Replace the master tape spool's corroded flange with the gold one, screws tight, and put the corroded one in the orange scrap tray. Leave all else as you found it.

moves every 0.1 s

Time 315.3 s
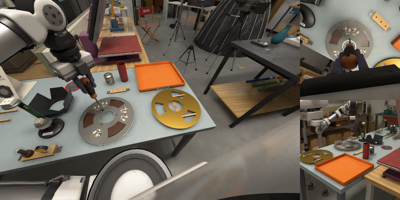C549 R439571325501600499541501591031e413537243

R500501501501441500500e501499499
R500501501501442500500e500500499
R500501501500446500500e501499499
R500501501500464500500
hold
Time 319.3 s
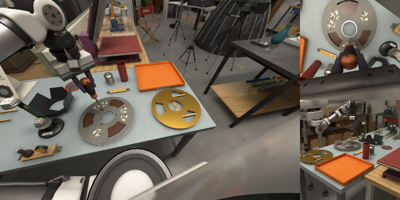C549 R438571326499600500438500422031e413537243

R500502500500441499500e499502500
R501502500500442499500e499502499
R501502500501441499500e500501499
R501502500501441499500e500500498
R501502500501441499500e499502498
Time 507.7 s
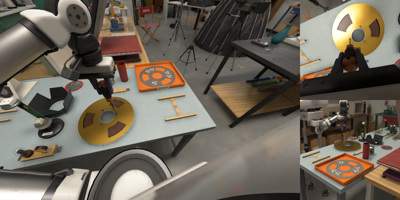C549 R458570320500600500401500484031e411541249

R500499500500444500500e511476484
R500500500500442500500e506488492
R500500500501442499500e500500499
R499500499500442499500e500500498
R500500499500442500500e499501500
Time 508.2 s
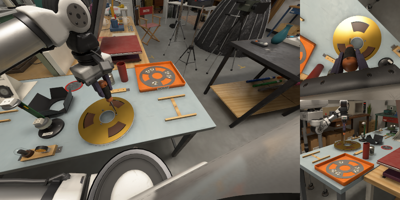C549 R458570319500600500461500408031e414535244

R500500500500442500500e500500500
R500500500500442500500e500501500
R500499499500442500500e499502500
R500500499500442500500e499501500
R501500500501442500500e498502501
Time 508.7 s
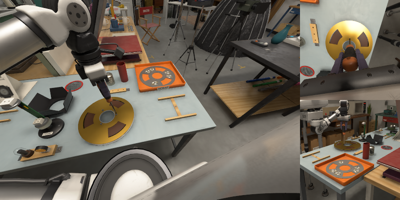C549 R458570319500600500559500419031e414535245

R501500500501442500500e500499499
R501500500500442499500e500500500
R500500500500442499500e501499499
R500500500500442500500e500501500
R500499500500442500500e499502501
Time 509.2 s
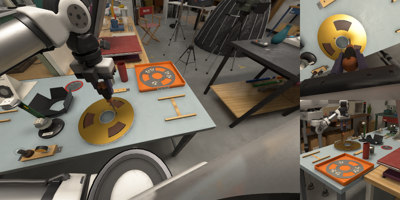C549 R458570319500600500600500498031e414535244

R501499500500442500500e499501501
R500500501500441500500e498502501
R500501500500441500500e501499499
R500501500500442500500e500500499
R500500500500442500500e500499499
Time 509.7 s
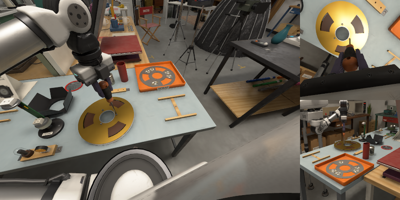C549 R458570319500600500553500585031e414535244

R500500501500442500500e499500500
R500501501500447500500e501498499
R501505501500471500500e498503501
R500508500500501500500e494511504
R500507500500530500500e488524511
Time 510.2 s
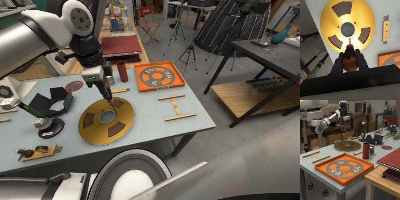C549 R458572320500600500483500599031e413537246

R500505500500547500500e487528514
R499505500500555500500e491521510
R499504500500557500500e496508502
R500505500500558500500e500500496
R500505500500558500500e501498496
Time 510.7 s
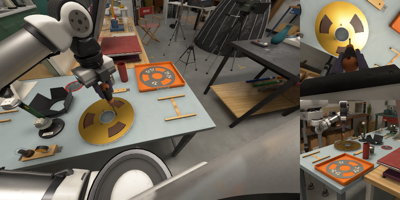C549 R458572319500600500567500574031e410543250

R500505500500558500500e499503499
R499504501500558500500e497507501
R499505501500558500500e498505500
R500505501500558499500e500500496
R500505501500558500500e500499496
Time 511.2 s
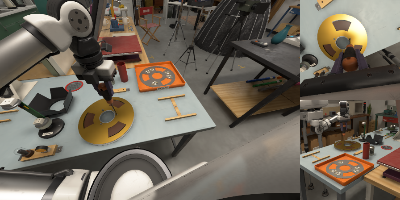C549 R458572319500600500599500483031e410543249

R500505501500557500500e498504499
R500505501500557499500e497507501
R500505501500558499500e498505499
R500505501500558499500e499503499
R500505501500558499500e500500497
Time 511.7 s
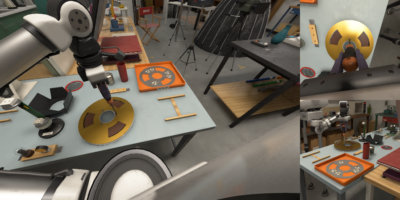C549 R458572319499600500548500412031e410543249

R500505501499558499500e499502499
R501505501499558499500e498504500
R501505501499558500500e499503502
R501505501499558500500e499502501
R501505500499559499500e498505501
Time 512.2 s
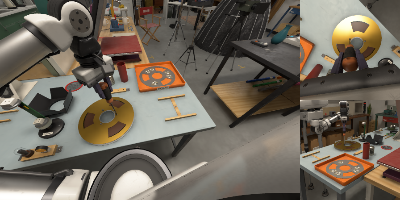C549 R458572320499600500453499412031e410543249

R500505500499556499500e498505501
R500505500499538499500e498505501
hold
hold
hold
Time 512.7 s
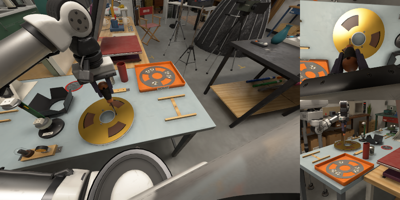C549 R457572320500600500411500454031e410543250

R501505500500520500500e499502500
R501505500499535500500e498505503
R501505500499530500500
hold
hold
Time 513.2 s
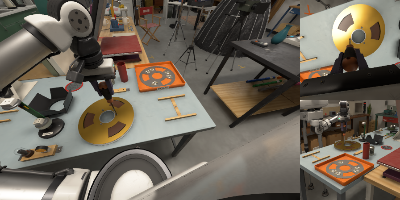C549 R458572320499600500401499483031e410544250

hold
R500498500500497500500
R499493500500490499500
R492491496500485499500
R484493491500482500500
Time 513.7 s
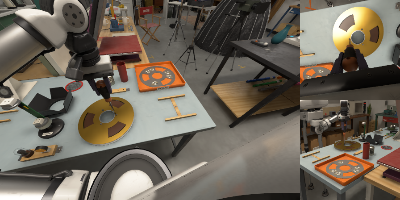C549 R456570319500600500405500469031e410542248

R477496488500481500500e503495473
R475497488500480500500
R475496488500480500500
R477497488500477500500
R485498492500465500500e508490480
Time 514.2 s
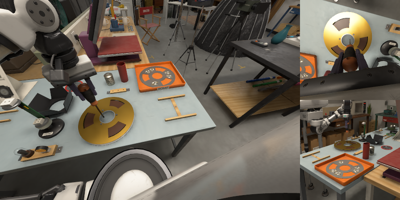C549 R445568313500600500420500440031e412541235

R494499496499452500500e505493491
R500500499499444500500e502497499
R500501500500443500500e500500500
R500500500501443500500e501499498
R500500499501443500500e500501499
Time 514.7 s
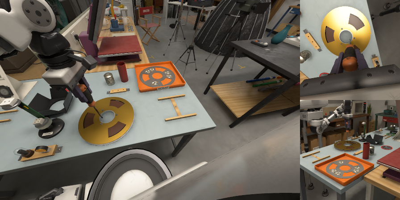C549 R443568312500600500511500401031e414538232

R501500499500443500500e499501500
R501500500500443499500e500500500
R501500500500443499500e501498499
R500501500500442500500e500501499
R500500500500442500500e499502500
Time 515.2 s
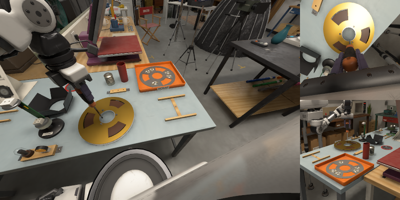C549 R443568312500600500590500457031e414538232

R501500500501443500500e500501499
R501500500501443500500e499501500
R501500500500443500500e499501501
R500500500500442499500e500500500
R500500500500442500500e501498499
